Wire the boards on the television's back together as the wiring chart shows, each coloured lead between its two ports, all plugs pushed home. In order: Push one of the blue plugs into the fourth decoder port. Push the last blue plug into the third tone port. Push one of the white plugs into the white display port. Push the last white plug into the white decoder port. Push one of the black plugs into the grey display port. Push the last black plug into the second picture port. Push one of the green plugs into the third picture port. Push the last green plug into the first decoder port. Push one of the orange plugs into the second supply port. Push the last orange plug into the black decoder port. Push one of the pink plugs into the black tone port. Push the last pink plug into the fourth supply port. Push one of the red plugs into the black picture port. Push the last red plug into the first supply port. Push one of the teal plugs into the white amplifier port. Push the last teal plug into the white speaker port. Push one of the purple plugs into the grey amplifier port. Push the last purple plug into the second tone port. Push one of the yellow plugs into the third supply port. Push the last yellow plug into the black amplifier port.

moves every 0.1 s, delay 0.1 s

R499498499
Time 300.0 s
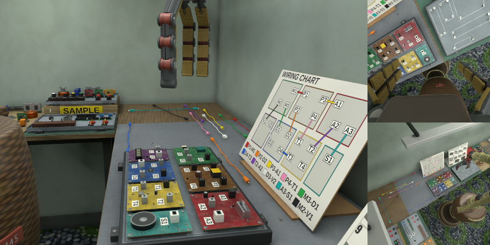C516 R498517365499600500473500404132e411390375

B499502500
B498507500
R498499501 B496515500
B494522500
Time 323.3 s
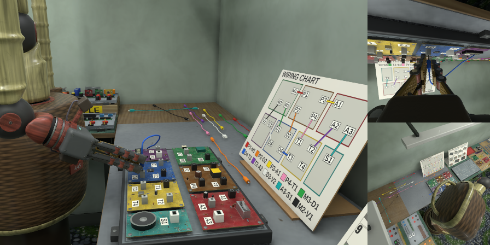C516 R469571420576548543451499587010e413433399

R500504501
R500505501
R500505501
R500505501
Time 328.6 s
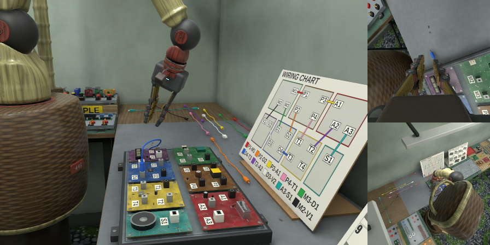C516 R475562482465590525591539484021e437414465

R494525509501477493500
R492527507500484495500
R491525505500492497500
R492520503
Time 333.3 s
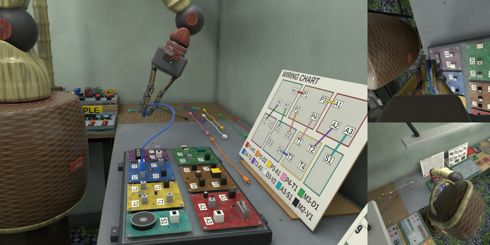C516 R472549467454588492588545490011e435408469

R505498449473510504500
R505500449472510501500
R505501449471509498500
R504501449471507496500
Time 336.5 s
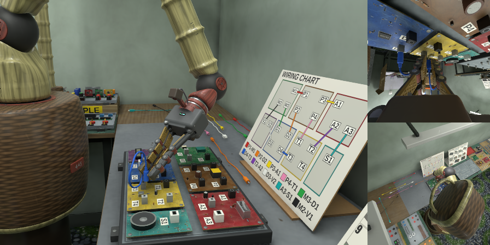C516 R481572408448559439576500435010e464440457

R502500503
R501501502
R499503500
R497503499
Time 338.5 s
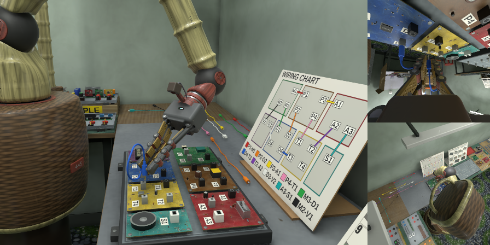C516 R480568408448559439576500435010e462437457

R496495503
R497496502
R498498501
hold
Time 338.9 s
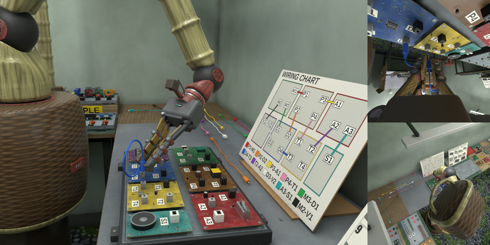C516 R479567410448559438576499435010e461435458

hold
hold
R498500499501500500500
R498502499
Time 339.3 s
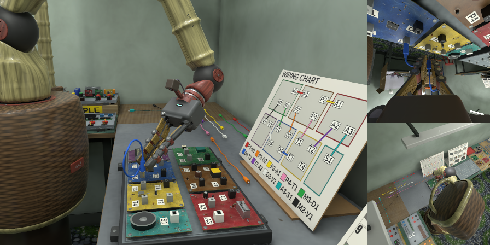C516 R479567410448559439576500435010e461435458

R498504499501499500500
R498504499502499500500
R498503500
R499503500
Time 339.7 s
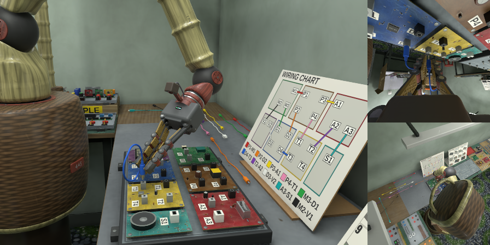C516 R478569410448560440577501436010e461436458

R499504499
R499504499
R499503499500500499500
R498504500
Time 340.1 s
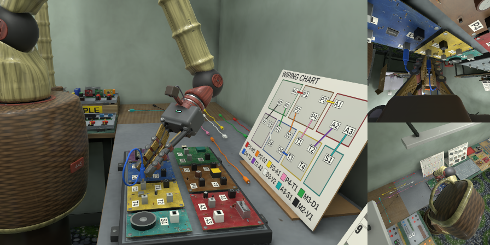C516 R478571410448560439577501436010e462437458

R498505500
R499506500
R499505500
R499506499
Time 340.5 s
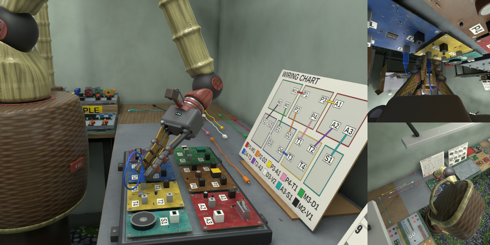C516 R478573410448560439577501436010e463439458

R498508499
R498508499
hold
hold
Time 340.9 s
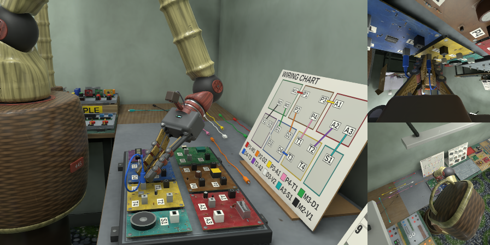C516 R479574410448560439577501436010e464441458

R498502499
R498499499501500499511
hold
hold
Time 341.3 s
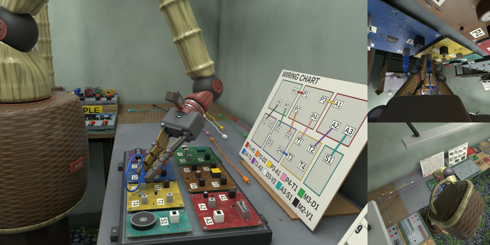C516 R479574410448560439577501436010e464440458

hold
hold
R499498499
hold
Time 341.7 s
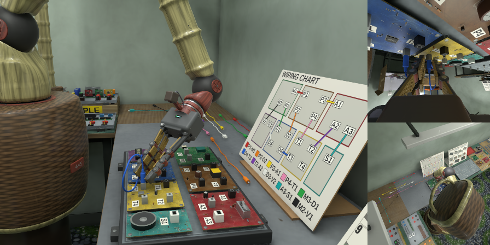C516 R478574410448560439577501436021e464440458

hold
R499498501
R503492505
R507484509
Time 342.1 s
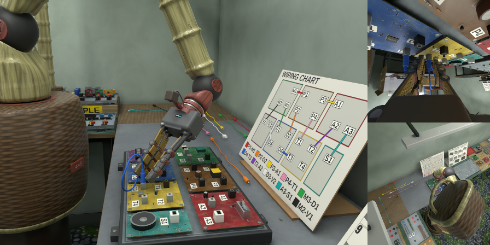C516 R479574410448560439577501436021e463440458

R510473512
R510462513
R508449511
R504441506500501499504
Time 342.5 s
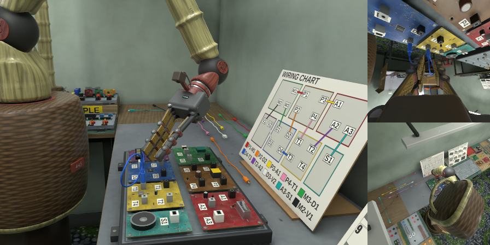C516 R484560416449561439577500436021e460433461

R501437503498504495500
R500438505494506490500
R506448518491509486500
R513462533490511483500
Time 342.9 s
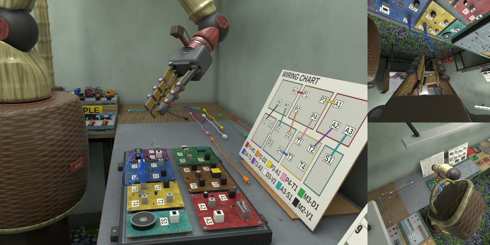C516 R485534419453563438572488432022e446416464

R519481544490512481500
R521497549491512480500
R520508550491513479500
R519512548491514478500
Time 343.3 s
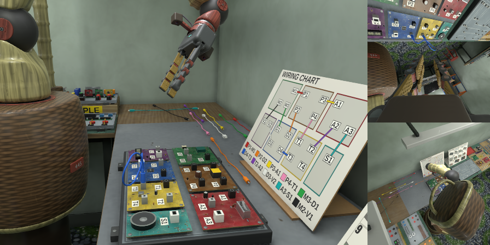C516 R493528439461567436552459425025e441412472

R518513547493514477500
R518514546494514477500
R517515546494515476500
R518516546495516476500
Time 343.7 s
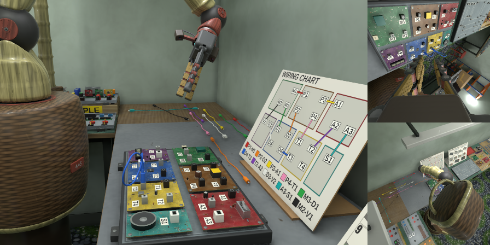C516 R502534459471570435518438424025e444416482

R518515546497516476500
R518515545498516476500
R517515545498517476500
R517515545499517476500
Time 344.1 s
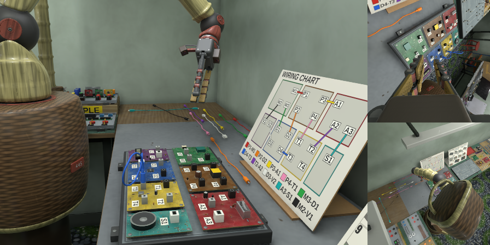C516 R510541480482575436477434429025e446421492

R518515545500517477500
R518515546501518477500
R519516546502518478500
R519516547503517478500
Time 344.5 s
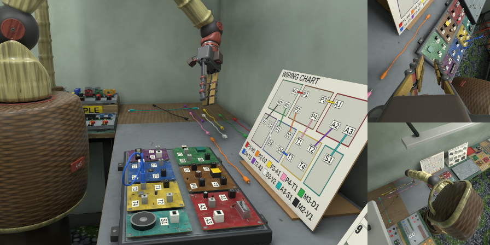C516 R518547500492579439439447441025e449428502

R519516548504517479500
R519516549504517480500
R520518549505517481500
R521521549505516482500
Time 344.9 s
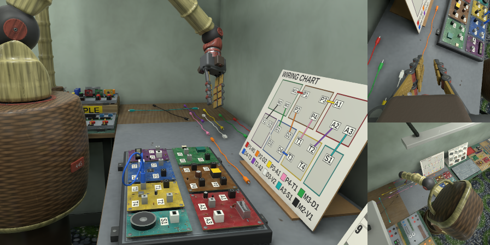C516 R527555521501582443413472459025e452437512

R520527545506515483500
R517533538506514485500
R513538520505510489500
R508539500503506493500
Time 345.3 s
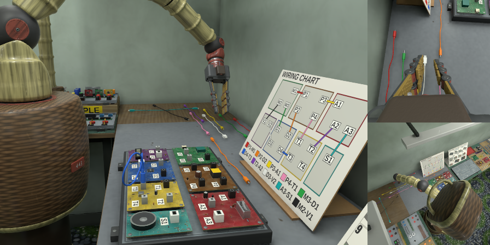C516 R536567540507585448403495478025e456451521

R504532489502503496500
R502522488
R500510493
hold
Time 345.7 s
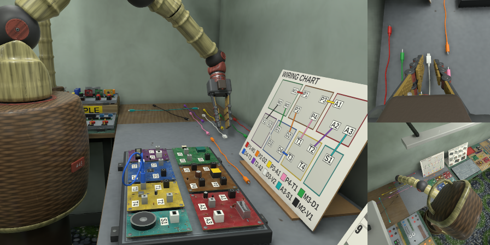C516 R538580536509586449402499482025e460460522

R498499500
hold
hold
hold
R499498498
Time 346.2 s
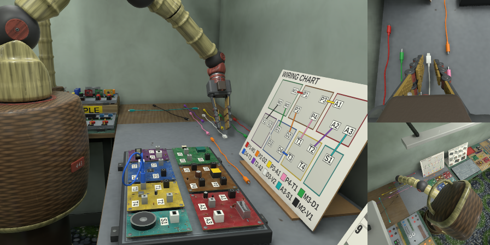C516 R538580537509586449402500482025e460460522

hold
hold
Re499512499
hold
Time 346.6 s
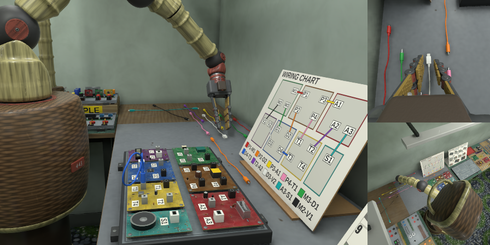C516 R538580536509586449402500482025e460460522

hold
R499498498501501500500
R499500496
R500501495501501500500
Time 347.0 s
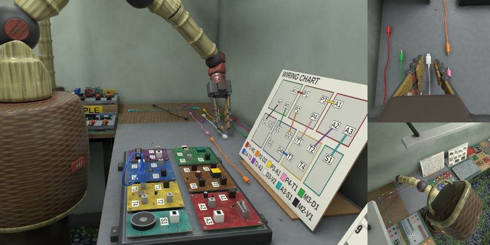C516 R538580536509586450402500483025e460460521

R500502496501501500500
R499502497
R499502498
R499502498
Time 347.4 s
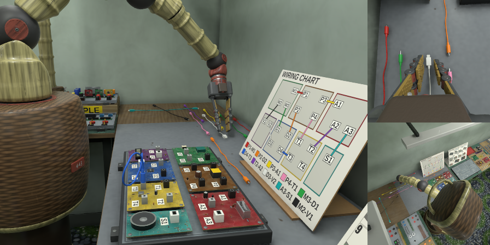C516 R538582535508587451401500483025e460461520

R499503498
R499503498
R499502497
R499501496
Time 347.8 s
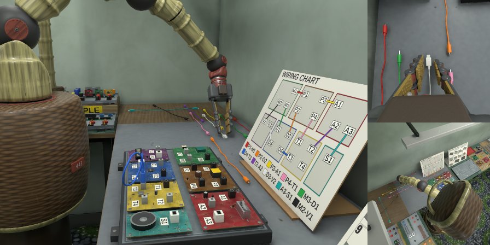C516 R539584534508587451401500483025e461462520

R499501495
R499501495
R499501496
R499501496
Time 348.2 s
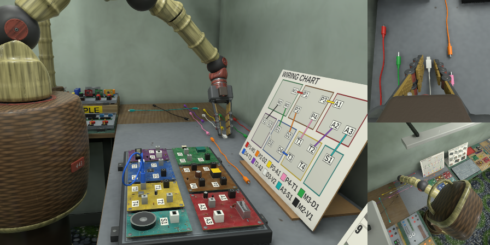C516 R539585533508587451401500483025e461463520

R499502495
R499498499500500500500
R498498500
hold
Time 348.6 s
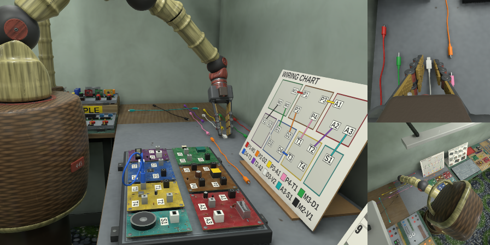C516 R539585532509587451401500483025e461462519

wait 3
R498499499500500500475
R498500499
hold
hold
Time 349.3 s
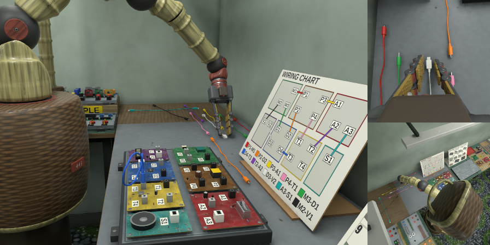C516 R539585532509587451401500483025e461463519

hold
hold
hold
hold
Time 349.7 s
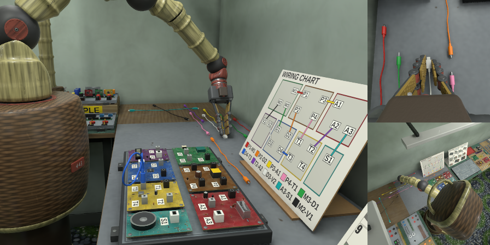C516 R539586532509587451401500483013e461463519

R498493500
R498485500
R498475504
R497470508
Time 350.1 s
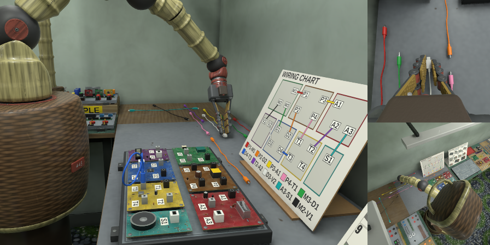C516 R539583533509587451401500483013e461461519

R496467516
R495465524500500501500
R494461531501496503500
R493458536502492506500
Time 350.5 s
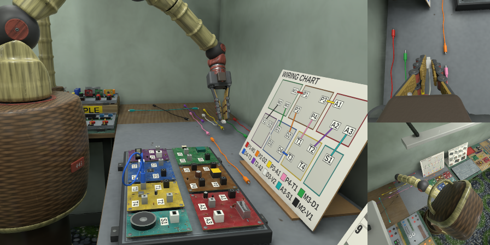C516 R537570540508587451401500483013e457454521

R492455539503489508500
R491454541503487509500
R491453541504486509500
R491454540505485510500
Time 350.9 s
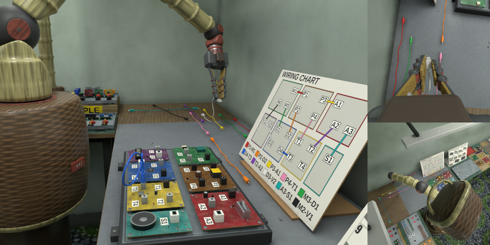C516 R535552557507589456406491467013e454448526

R492454539505483510500
R492454539506482510500
R492454539506481509500
R491455539507480508500
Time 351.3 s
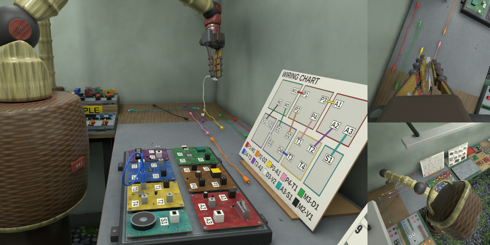C516 R532532575503593464419481444013e452445530

R490454537507480508500
R489452533507480507500
R484450522507479506500
R480451507507479506500
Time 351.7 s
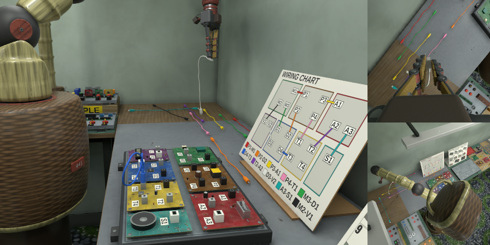C516 R528512592502597474442480421013e451445535

R480462487506482504500
R482478470505486503500
R483488462505487503500
R484493457505485503500
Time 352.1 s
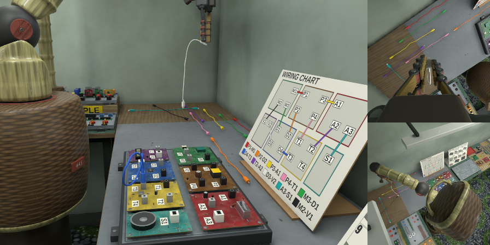C516 R520497589501599483467484407013e443428526

R485497450505484502500
R484499445506483502500
R483499441506483502500
R483502441504484501500
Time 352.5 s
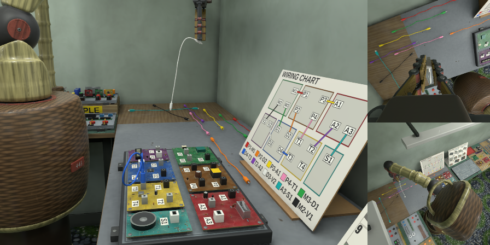C516 R514497568501600492492493401013e431411507

R484504444503486500500
R485506452502490500500
R487508457501494500500
R490509464
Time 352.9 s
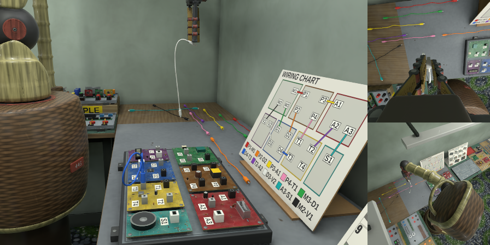C516 R508499544502600500512500401013e420401491

R491509470
R493507477
R494506482
R495503490
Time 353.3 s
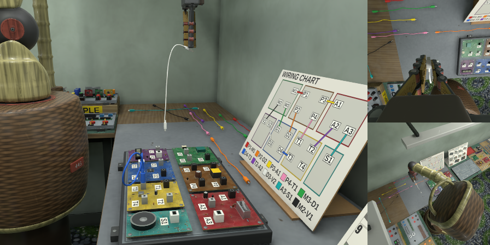C516 R504504530502600500514500401013e415399484

hold
R499498499
hold
hold
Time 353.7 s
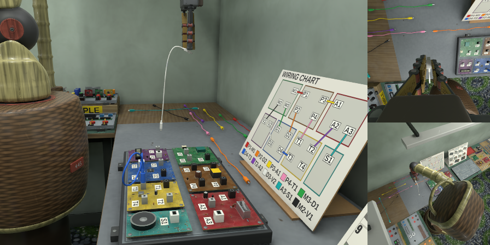C516 R503505528501600499514499401013e414399483

hold
hold
hold
hold
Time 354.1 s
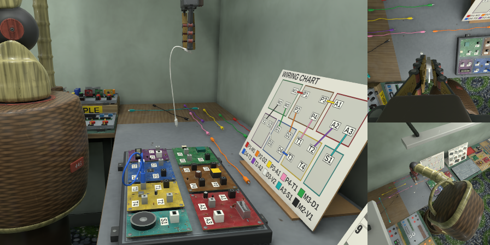C516 R503505528501600500514499401013e414399483

hold
hold
hold
hold
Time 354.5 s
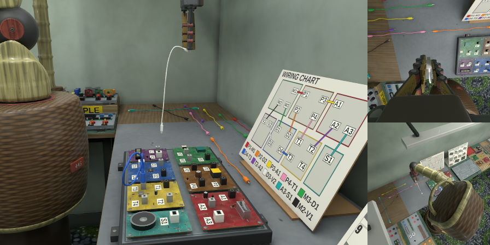C516 R503505528501600499514499401013e414399483

hold
hold
hold
hold
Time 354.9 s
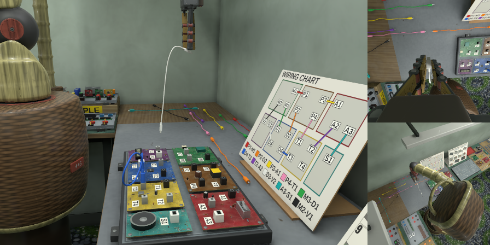C516 R503505528501600499514499401013e414399483

hold
hold
hold
hold
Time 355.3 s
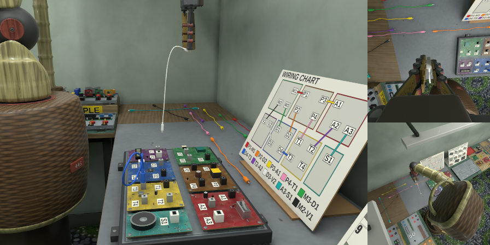C516 R503505528501600499514499401013e414399483

hold
hold
hold
hold
